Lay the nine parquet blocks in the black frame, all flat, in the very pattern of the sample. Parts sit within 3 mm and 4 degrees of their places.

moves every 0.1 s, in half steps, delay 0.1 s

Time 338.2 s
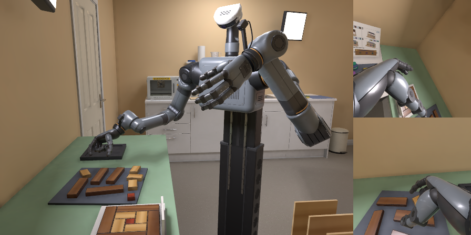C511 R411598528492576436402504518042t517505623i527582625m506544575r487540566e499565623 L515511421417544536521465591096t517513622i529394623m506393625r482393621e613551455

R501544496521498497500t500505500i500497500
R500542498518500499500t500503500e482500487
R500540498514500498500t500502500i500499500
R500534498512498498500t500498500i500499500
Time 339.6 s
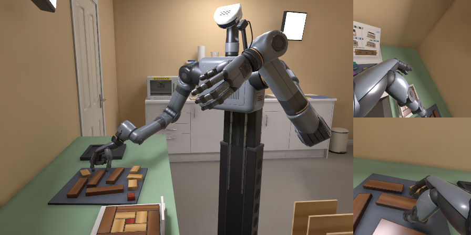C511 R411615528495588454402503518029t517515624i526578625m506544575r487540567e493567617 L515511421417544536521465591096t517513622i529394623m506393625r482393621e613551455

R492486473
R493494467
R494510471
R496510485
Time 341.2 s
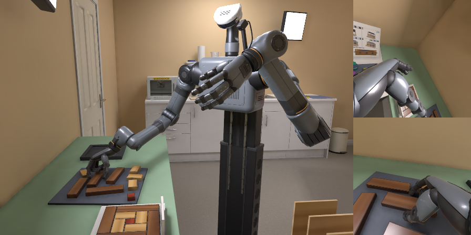C511 R408621521495589454401503517029t517515624i526578625m506544575r487540567e491570610 L515511421417544536521465591096t517513622i529394623m506393625r482393621e613551455

hold
Rt500503500i500497500
Rt500509500i499492500
Rt500501500i500497500
Rt500505499i500495499m500500499r500500499
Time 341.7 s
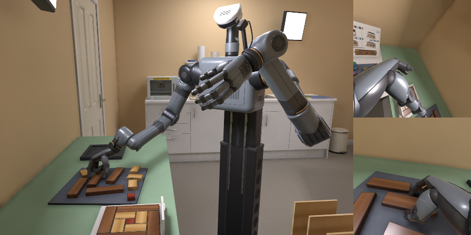C511 R409621521495588454401503517022t517520624i526573625m506544575r487540567e492570609 L515511421417544536521465591096t517513622i529394623m506393625r482393621e613551455

Rt500509498i499491498m500500497r500500497
Rt501514497i499487497
R500498500t501513498m500500497r500500497
R500490500t501513498i499487497m500500497r500500497e493494505
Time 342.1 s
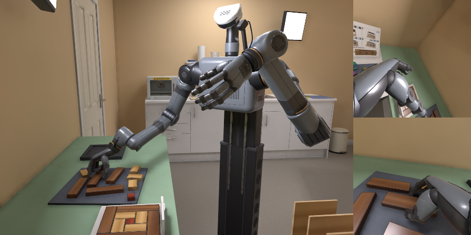C511 R409621521495588454401503517020t516522623i526572624m506544572r487540565e492570609 L515511421417544536521465591096t517513622i529394623m506393625r482393621e613551455

R500480500t502513498m500500497r500500497e491492509
R500468502i499486497m500500497r500500497
R500460502m500500497r500500497
R500472500
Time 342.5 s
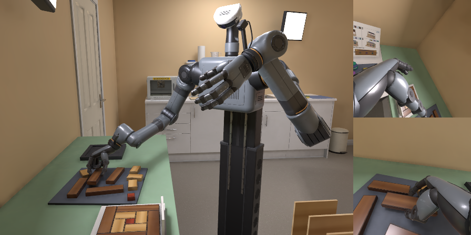C511 R408616521495588454402503517019t515522623i526571625m506544568r487540561e490569611 L515511421417544536521465591096t517513622i529394623m506393625r482393621e613551455

R502490500t503514498i499487497m500500497r500501497
hold
hold
Rm500501498r500501499
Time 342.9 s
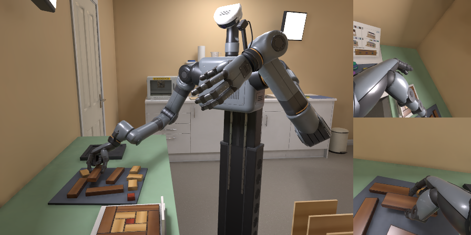C511 R409613521495588454401503517019t516522624i526571625m506544565r487541558e490568612 L515511421417544536521465591096t517513622i529394623m506393625r482393621e613551455

hold
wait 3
R499492520
R500486542498500502500t504514497r500501499
R500482567490500503500
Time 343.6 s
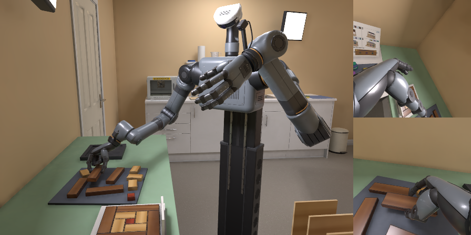C511 R409613522495589454401503517020t516522624i526571625m506545564r487542557e490568613 L515511420417544536521465591096t517513622i529394623m506393625r482393621e613551455

R500484585484500502500
R498486599475500502500
R499488605471500506500e557460579
R498490609477500505500
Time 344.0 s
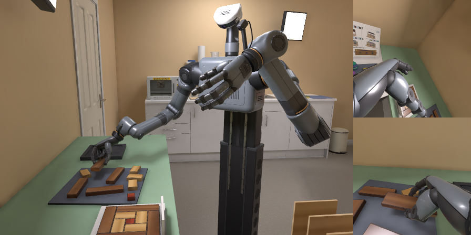C511 R409610539494582443401504516020t517522624i526571625m506545564r486543556e499563627 L515511421417544536521465591096t517513622i529394623m506393625r482393621e613551455

R499490607488498502500
R498494609
R499498607498498500500
R499498605
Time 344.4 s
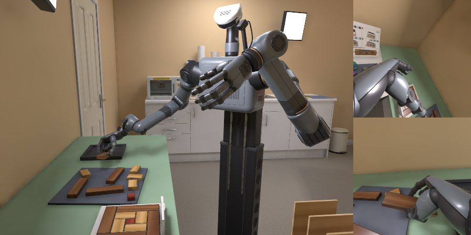C511 R409608562494575435401504514020t517522624i526571625m506545564r486543556e507550642 L515511421417544536521465591096t517513622i529394623m506393625r482393621e613551455

R499500607502498500500
R499502605506498499500
R499504603512498498500
R500506599523496497500
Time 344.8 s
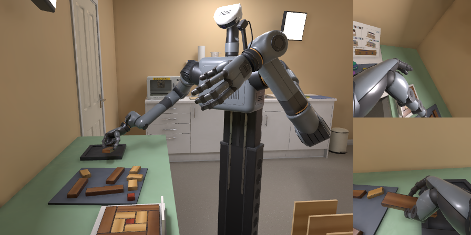C511 R409608585495576435401505512020t517522624i526571625m506545564r486543556e508534652 L515511421417544536521465591096t517513622i529394623m506393625r482393621e613551455

R499508593529496496500
R498510583525498496500
R500514571519498497500
R502514557
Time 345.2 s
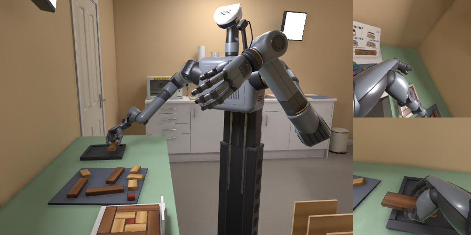C511 R409610606499586450401505511020t517522624i526571625m506545564r486543556e504520656 L515511421417544536521465591096t517513622i529394623m506393625r482393621e613551455

R502512541504500501500
R501506520502500500500
hold
hold
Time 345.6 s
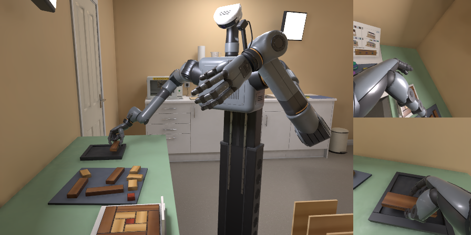C511 R409613615500589454401505510020t517522624i526571625m506545564r486543556e503517656 L515511421417544536521465591096t517513622i529394623m506393625r482393621e613551455

hold
hold
R505508497502496498500
R509516493503494496500
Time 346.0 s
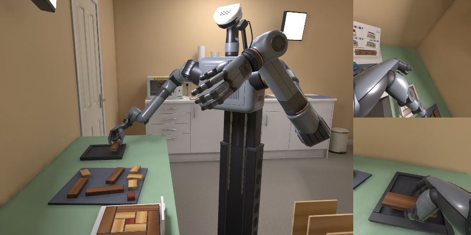C511 R410613615500589454401506510020t517522624i526571625m506545564r486543556e503516656 L515511421417544536521465591096t517513622i529394623m506393625r482393621e613551455

R507518493
R503518496
R500516500
R500510500
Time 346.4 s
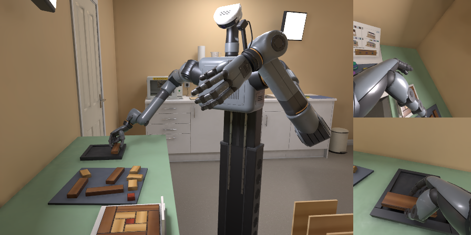C511 R411617614503589455401507508020t517522624i526571625m506545564r486543556e501518655 L515511421417544536521465591096t517513622i529394623m506393625r482393621e613551455

R502506498
R504504499
R505502497
R507500495
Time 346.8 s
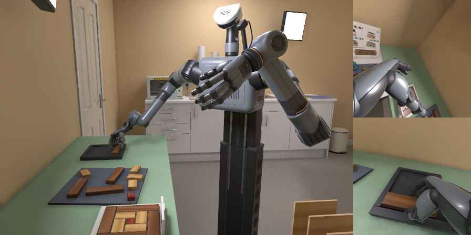C511 R411619614503589455401507508020t517522624i526571625m506545564r486543556e502520655 L515511421417544536521465591096t517513622i529394623m506393625r482393621e613551455

hold
hold
hold
R502500498
R505500497t503510498i499489498
